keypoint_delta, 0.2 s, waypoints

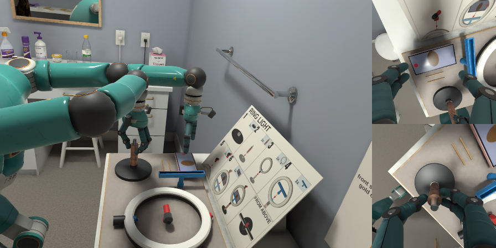R -117 504 804, 0 100 2, 91 1 -42, 23, tips 0 -21 143, 12 19 145, -12 19 146. L 68 494 861, 2 100 -9, -13 -9 -99, 100, tips 0 59 146, 12 -58 147, -12 -58 147. Base. Camera 1372, 5 44 90, 99 -12 0

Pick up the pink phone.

R500500500492500480509499520t500499501i500501500m500502500 L504500492500507509488493520t500501500i500500500m500500500 B500500500
